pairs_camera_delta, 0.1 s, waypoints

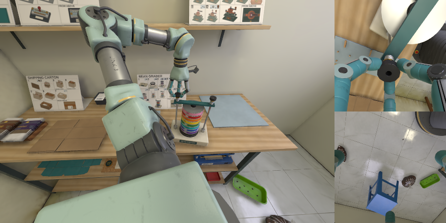R 394 578 -171, 1 76 65, 15 -65 75, 140, tips 0 -79 146, 67 39 146, -68 39 147. L 58 -93 595, 0 76 65, 78 41 -47, 27, tips 0 19 146, 19 -11 146, -19 -12 146. Base. Head 74 41. Camera 646, 0 -76 -66

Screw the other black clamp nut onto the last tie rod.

R: position x=+0 y=-1 z=+0 rotation rx=-0.1 ry=-0.4 rz=-0.4 grip=-1 thumb thumb_x=+0 thumb_y=+1 thumb_z=+1 index index_x=+0 index_y=+0 index_z=+1 middle middle_x=+0 middle_y=+0 middle_z=+0 | L: position x=-2 y=+1 z=+0 rotation rx=+0.1 ry=+34.3 rz=+29.8 grip=-14 thumb thumb_x=+0 thumb_y=-10 thumb_z=-5 index index_x=-16 index_y=+9 index_z=-8 middle middle_x=+15 middle_y=+5 middle_z=-6 | base forward=+0 left=+0 turn_left=-0.1 | head pan=-0.2 tilt=+0.0
